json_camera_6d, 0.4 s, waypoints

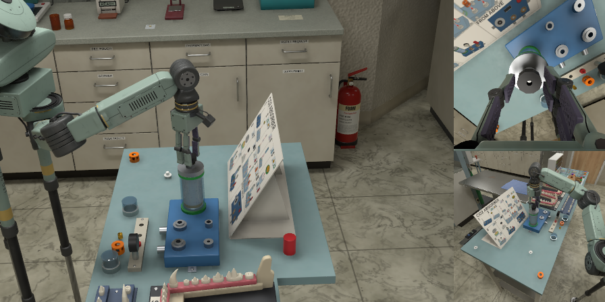R -104 10 1710, 3 86 50, -53 44 -73, 45. Base. Camera 1090, -3 -86 -50
{"arm": {"position": [-0.104, 0.010, 1.710], "rotation": [0.850, 0.243, -0.467, -0.526, 0.443, -0.726], "gripper": 0.045}, "base": [0.000, 0.000, 0.000]}

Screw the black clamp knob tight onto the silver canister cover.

{"arm": {"position": [-0.104, 0.010, 1.710], "rotation": [0.920, -0.221, 0.324, 0.391, 0.454, -0.800], "gripper": 0.045}, "base": [0.000, 0.000, 0.000]}
